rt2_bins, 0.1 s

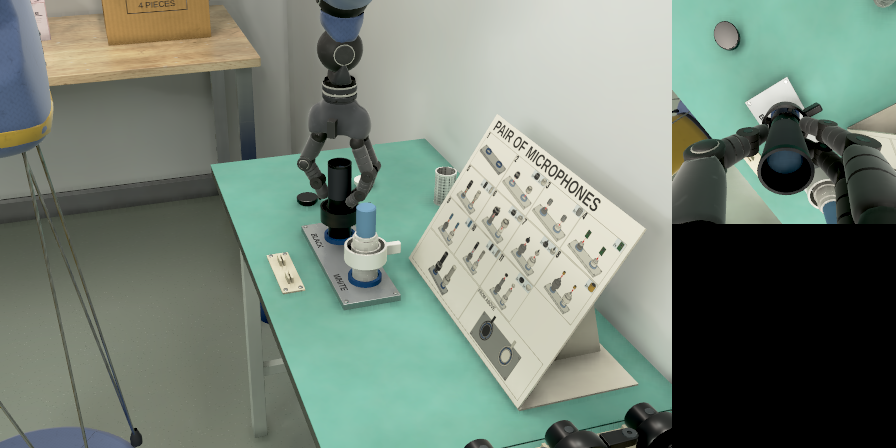R 637 -171 909, -1 0 -100, 78 -63 -1, 36, tips 0 -30 177, 15 29 178, -15 28 178. Base. Camera 138 -1417 1576, 32 82 -48, 93 -37 0

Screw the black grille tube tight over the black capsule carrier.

0 127 128 128 128 128 124 199 128 128 128 128 128 128 128 128 128 128 128 128
